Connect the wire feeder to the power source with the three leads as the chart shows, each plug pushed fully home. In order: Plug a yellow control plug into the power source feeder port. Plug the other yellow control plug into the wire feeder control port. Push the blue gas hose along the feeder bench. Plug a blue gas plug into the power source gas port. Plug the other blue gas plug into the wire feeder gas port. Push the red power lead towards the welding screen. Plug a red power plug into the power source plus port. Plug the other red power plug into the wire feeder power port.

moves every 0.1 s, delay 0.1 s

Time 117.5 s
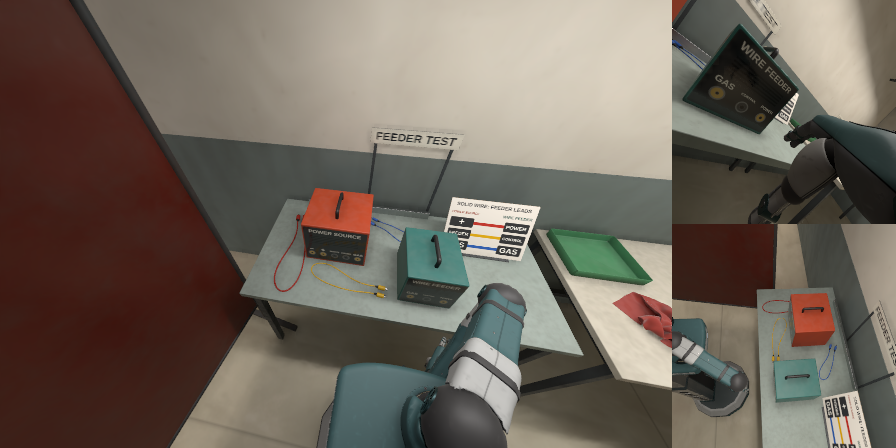C547 R591735304531588537564452560096t515488623i521606624m504606625e602639310

hold
Rm500498500
Ri498500500m500481499
Ri496500500m500456485
Ri495500500m501444462
Ri496500500m502457456
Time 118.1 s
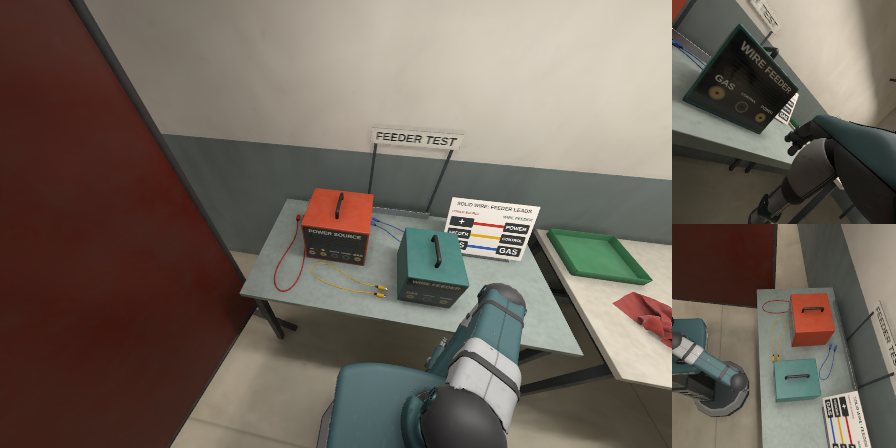C547 R591735304531588537564452560082t515488623i518606624m504563611e602639310

Rm502480467
hold
Rm501498493
Rt500501501i500498501m500500495
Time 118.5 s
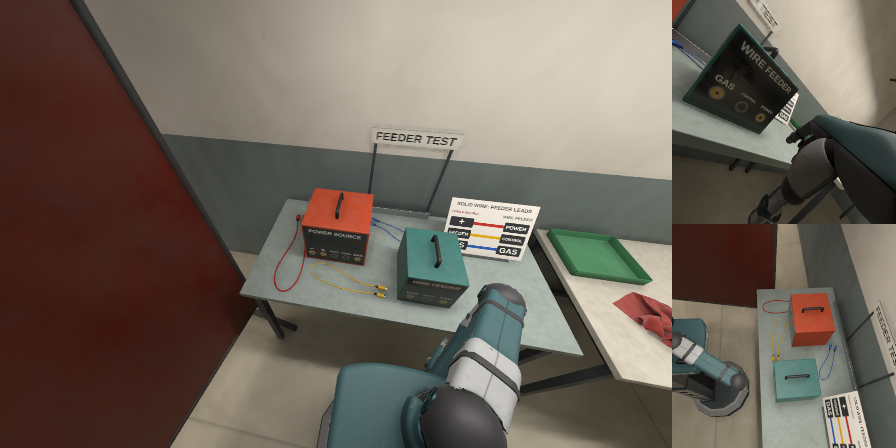C547 R591736304531588537564452560072t515488623i516605624m506543578e602639310

R501499508500498500500t500511501i500483501
R502498520499495501500t500512501i500484501
R502496532498492502500t500513501i500487500
R499494542498490503500t500509501i500489500
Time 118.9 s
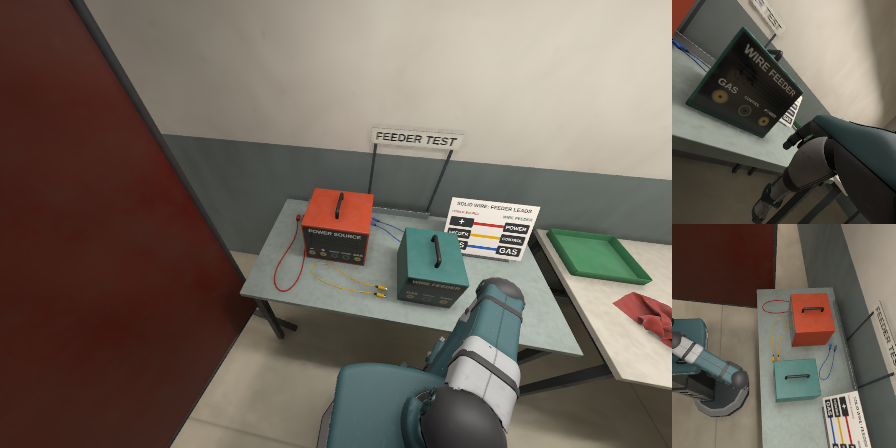C547 R591735312527589537561454565053t515499625i516589625m506544574e599633314

R490488543496489505500i500487500
R478481537492488508500t500503498i500487500
R469476527489488510500t500507499i500489500
R466476519488489510500t500510500i500495500
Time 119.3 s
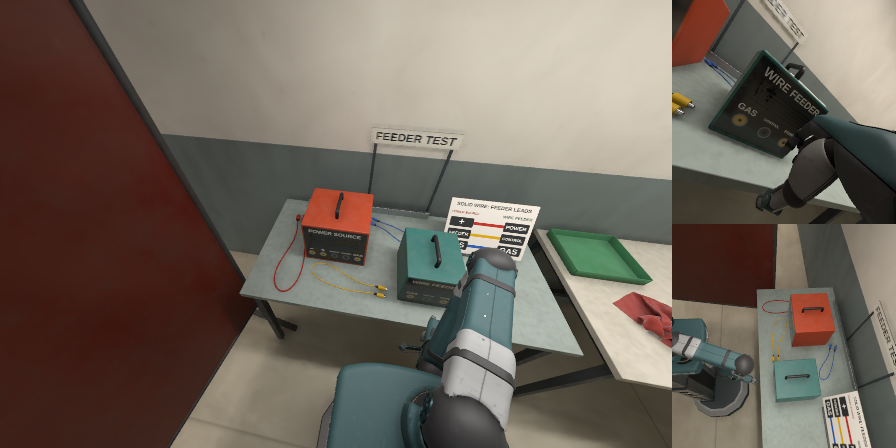C547 R583728327512594531553467578038t515506625i516575625m506544574e587611324

R469479513490491508500t500511500i500496500
R474483510492493506500t500511500
R483489507494495504500t500510500
R492495503t500504499i500493499
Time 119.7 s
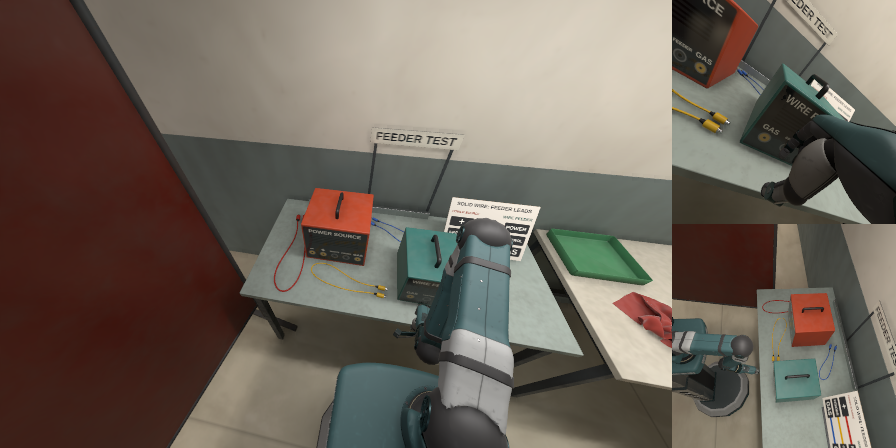C547 R573721331500598520546482587024t515519625i516571625m506544574e576593326

Rt501517496i502480494m500500497
Rt500506499i500494499m500500499
Rt499500500i499506501m500500501
R500503500t499494502m500500502
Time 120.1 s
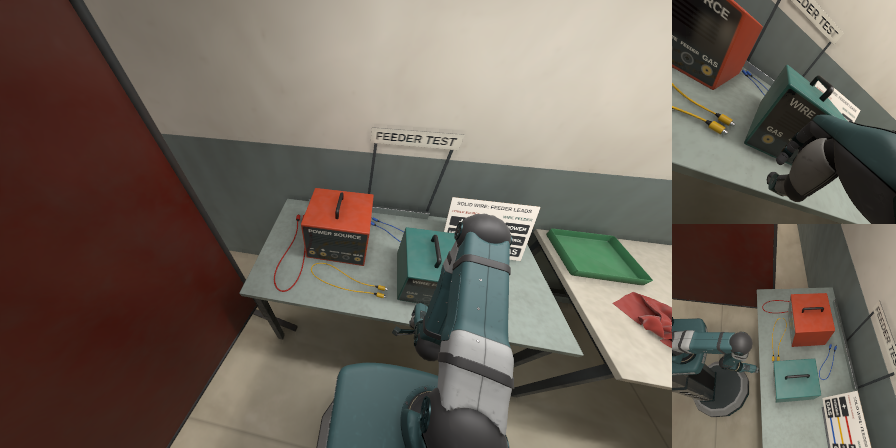C547 R572721331500598519546483587010t516528623i516562624m506544573e575593326

R500509500e500509500
R500517500e500517500
R500524500e500524501
R500525501e500525501
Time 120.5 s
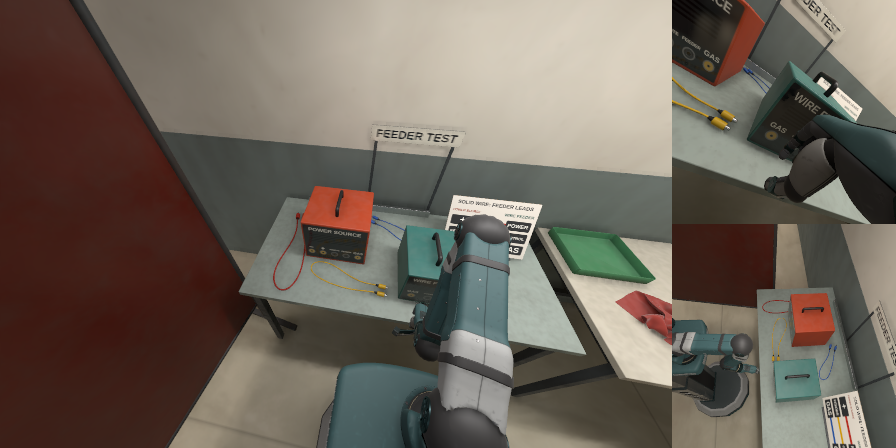C547 R572722331500598519546483587019t515523624i515570625m506544574e575594326

R500524500e500524501
R500522499e500522500
R500520499e500520500
R500516500e499515499
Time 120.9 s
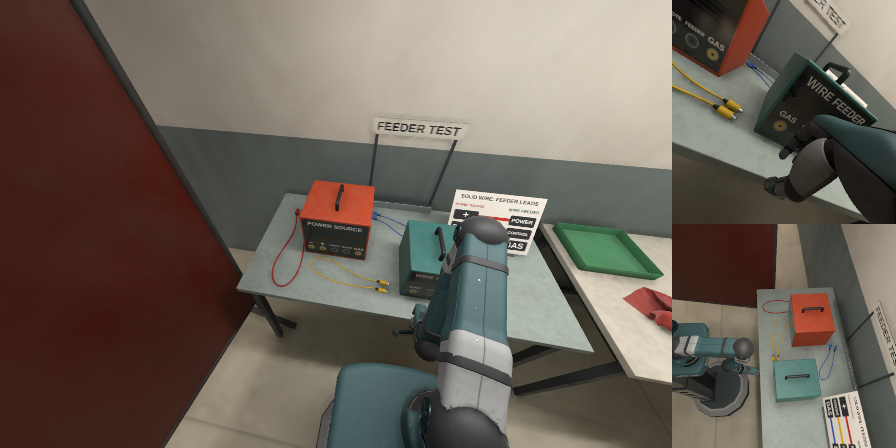C547 R572722331500598519546483587019t515523624i515570625m506544574e575594326

R500509500e499507498
hold
hold
R500500500
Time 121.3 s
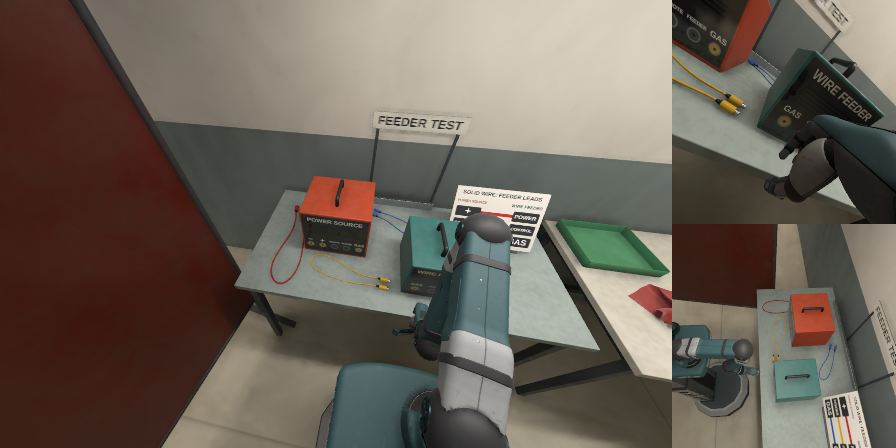C547 R572720331500598519546483587019t515523624i515570625m506544574e575592326

hold
R499500501
R494494505499498501500
R487486510497495502500
R479477516495492502500
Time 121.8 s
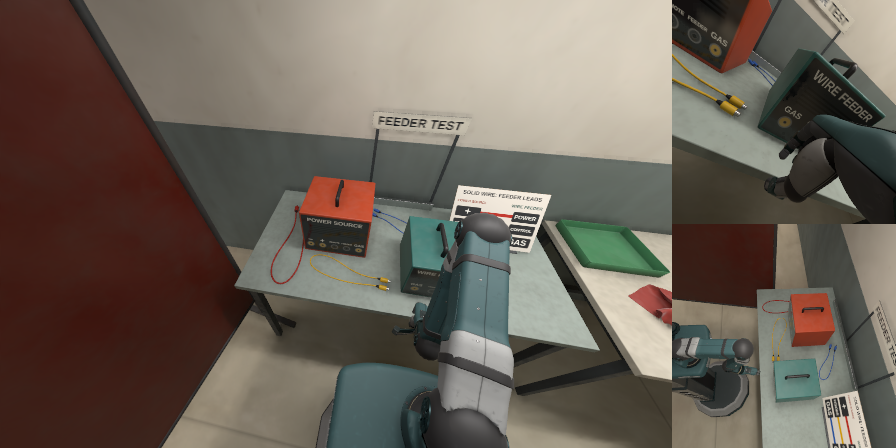C547 R570719332498598518544484588019t515523624i515570625m506544574e571587325

R474472521494491503500
R472469525494491503500
R472470528494491503500
R476473533495492502500
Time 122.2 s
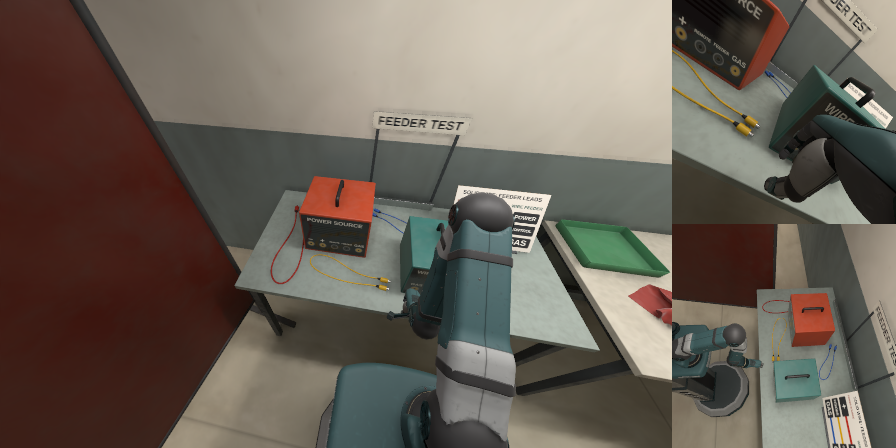C547 R560707341493599510533493594019t515523624i515570625m506544574e558567317

R482479539495494502500
R489489544497496501500
R495500546498498501500
R496515538499498501500
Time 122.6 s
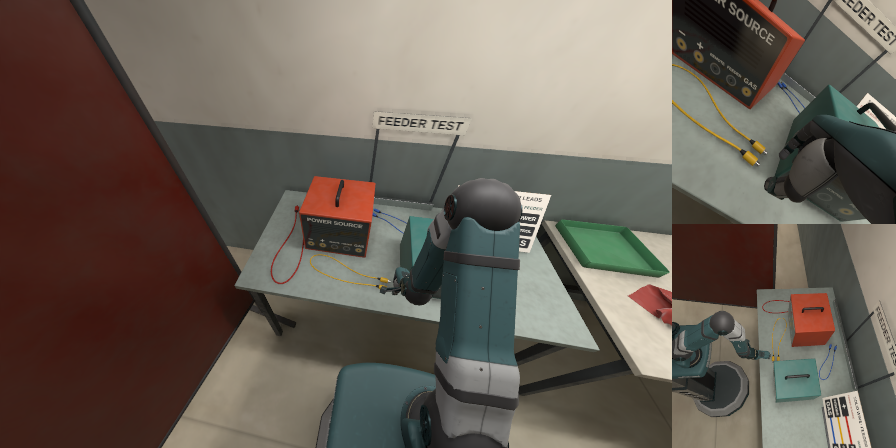C547 R554700358491600503525499597019t515523624i515570625m506544574e553562314

R494527526500498500500
R493530516501498500500
R494526511
R497516506500499500500
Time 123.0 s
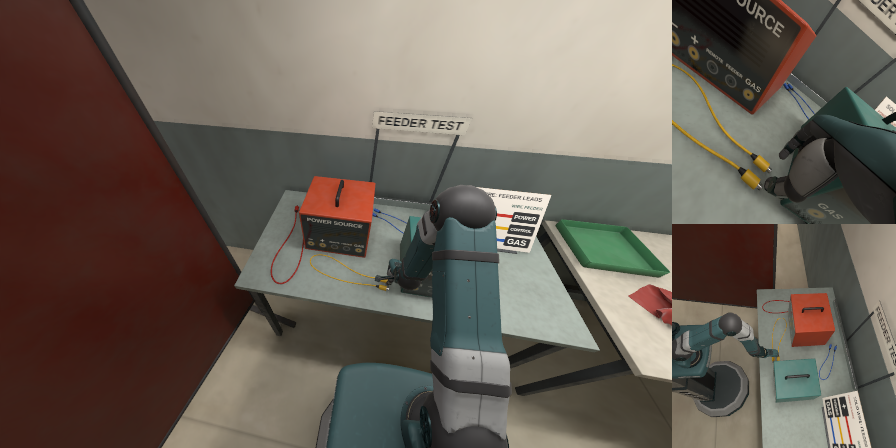C547 R551711368490600502523500597019t515523624i515570625m506544574e552573322

hold
hold
R500500499501500500500
hold
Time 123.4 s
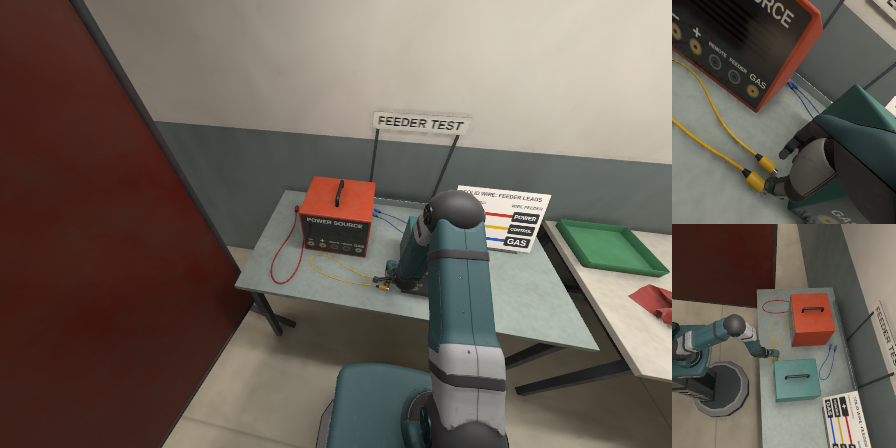C547 R551713370490600502522500597019t515523624i515570625m506544574e552575323

hold
R499508500500502501500
R499517500500503503500
R498523501501504503500
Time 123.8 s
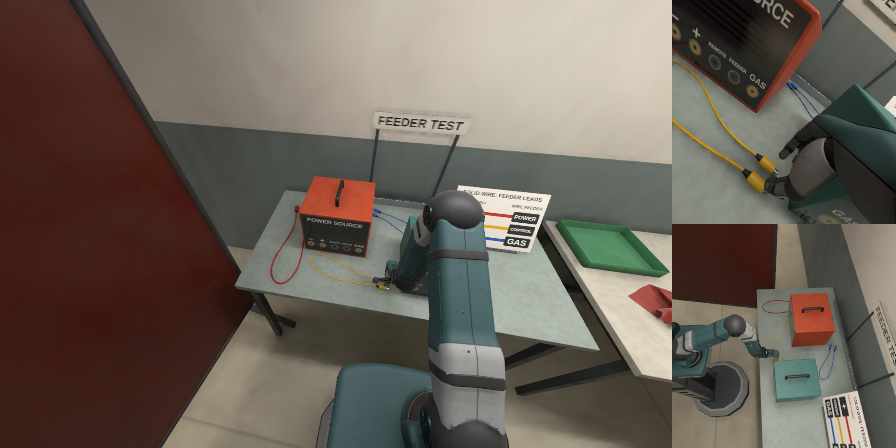C547 R551716370489599502524500597019t515523624i515570625m506544574e552578325

R498524501501504503500
R498525500501504503500
R499525500501503502500
R499522500
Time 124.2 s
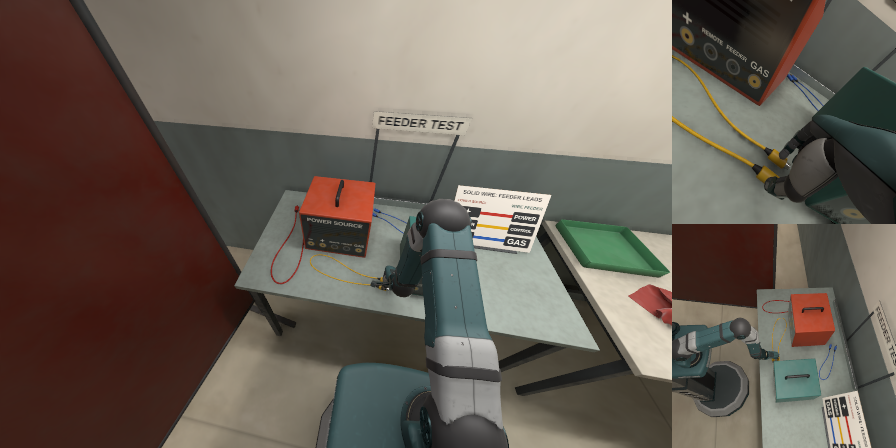C547 R550726370485599504529500596019t515523624i515570625m506544574e552588330

R499517500
R500512500
R500509500
R500505500
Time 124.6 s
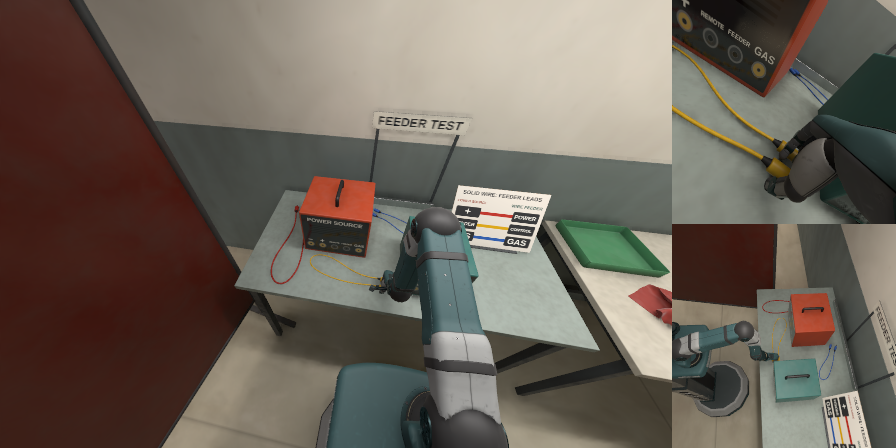C547 R549733370484599505530500596019t515523624i515570625m506544574e552594332

hold
hold
hold
hold
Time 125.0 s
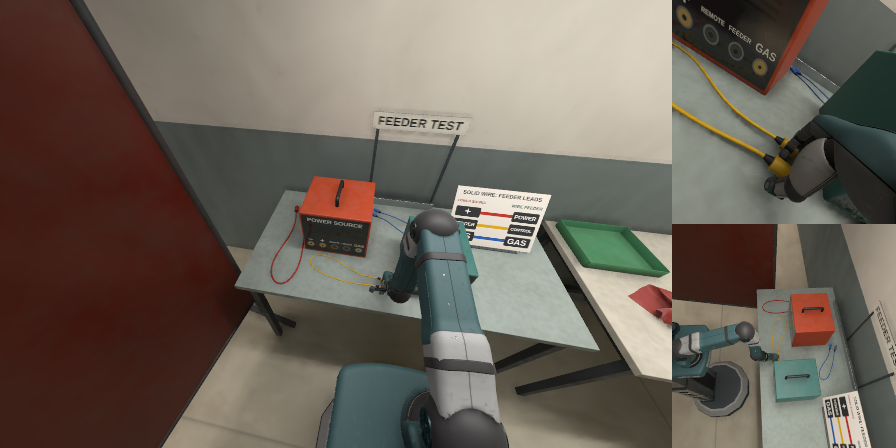C547 R549734370484599505530500596019t515523624i515570625m506544574e552594332

hold
Rt500506500i500496500
hold
Rt500506500i500496500
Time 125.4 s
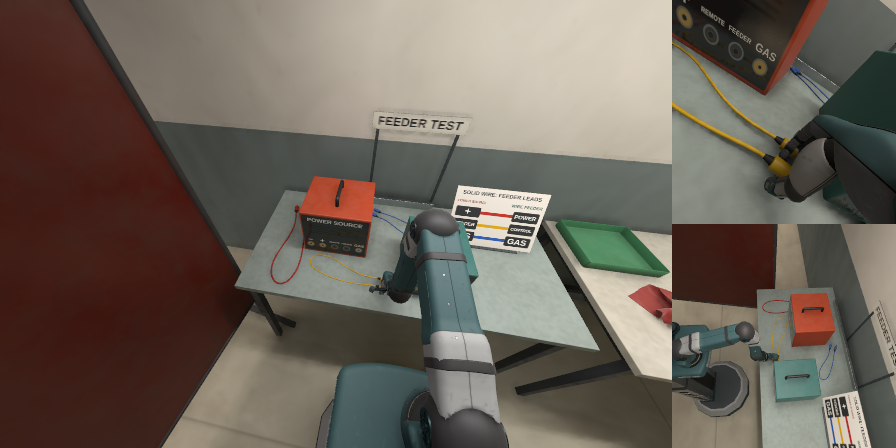C547 R549734370484599505530500596016t515525624i515569625m506544574e552594332

Rt500505500i500496500
Rt500504500i500496500
Rt500504500i500496500
Rt500501500i500499500
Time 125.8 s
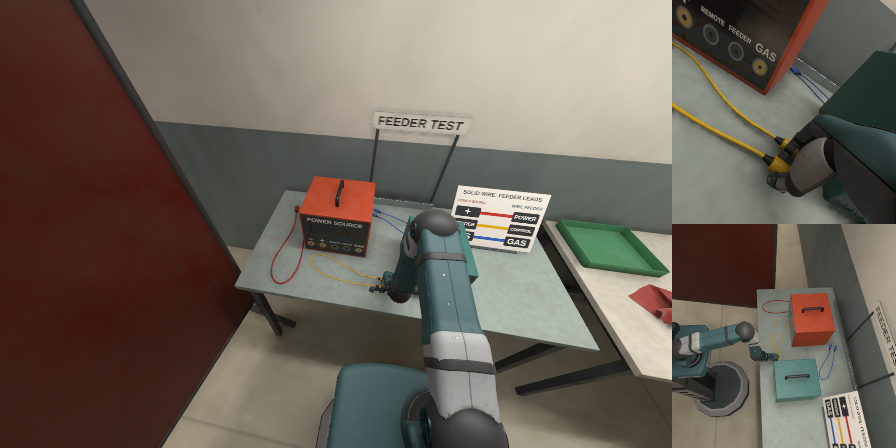C547 R549734370484599505530500596009t515531625i515565625m506544574e552594332

Rt500503499i500497499m500500498
R500500500499497498500m500500497
R499500501499492495500t500505499i500495499m500500497
R499499501498487491500m500500497
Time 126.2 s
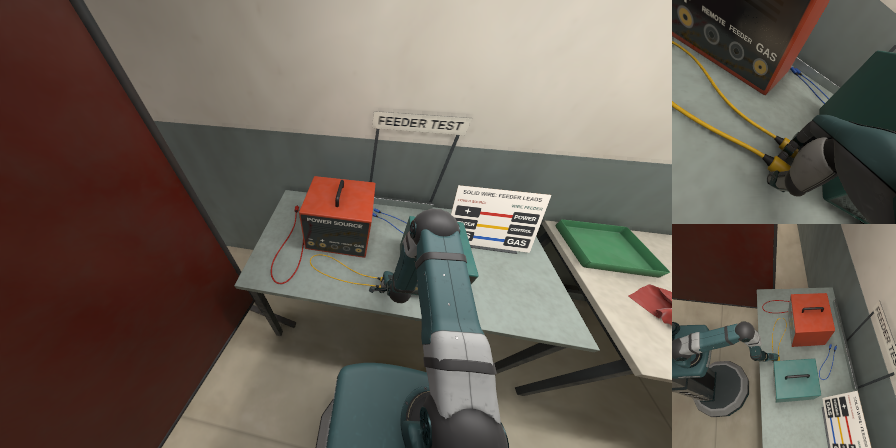C547 R549734370486599504527500596008t515531624i515564625m506544572e552594332

R499499501498482487500m500500497
R500500501499479485500i501495499
R500500500500479485500m500500498
R501500500501479485500
